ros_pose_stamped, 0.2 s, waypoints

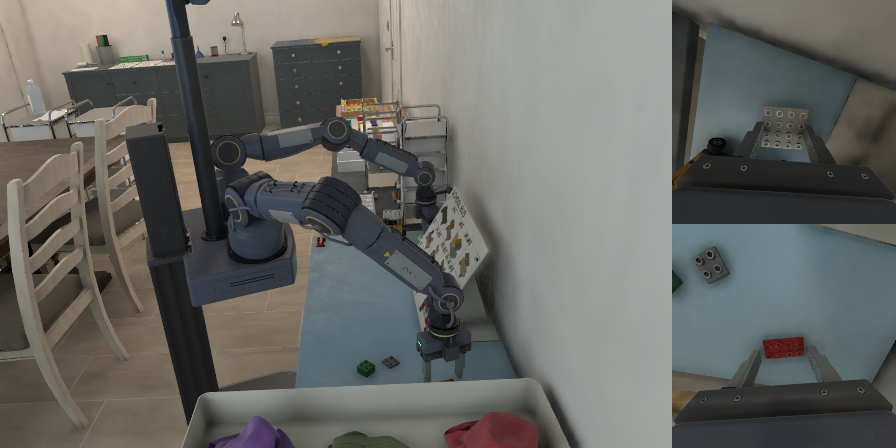R 379 -571 35, 0 0 -100, 100 -6 0, 66. L 666 41 54, 8 -1 -100, -12 -99 0, 57. Base. Camera -108 -1428 883, 26 87 -42, 94 -32 -7
right_pose: {position: {x: 0.3793, y: -0.5712, z: 0.0347}, orientation: {x: 0.727, y: 0.686, z: 0.001, w: 0.001}}
right_gripper: {position: 0.0665}
left_pose: {position: {x: 0.6656, y: 0.0405, z: 0.0545}, orientation: {x: 0.998, y: -0.058, z: 0.038, w: 0.003}}
left_gripper: {position: 0.0567}
base: {forward: 0.0000, left: 0.0000, turn_left: 0.000}

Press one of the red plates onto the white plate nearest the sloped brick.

left_pose: {position: {x: 0.6551, y: 0.0469, z: 0.0854}, orientation: {x: 0.999, y: 0.028, z: 0.035, w: 0.000}}
left_gripper: {position: 0.0457}
